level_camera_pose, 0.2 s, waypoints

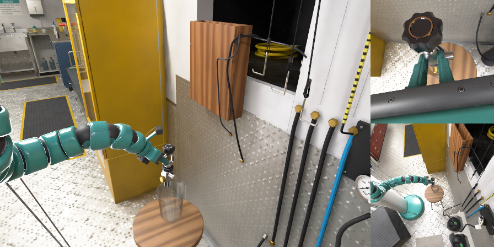R -87 559 781, 49 74 45, 68 0 -73, 18. Camera 1488, 0 45 89, 100 0 0
R478640445549574545568500427018

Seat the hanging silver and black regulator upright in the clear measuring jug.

R475645444549575545568500427000
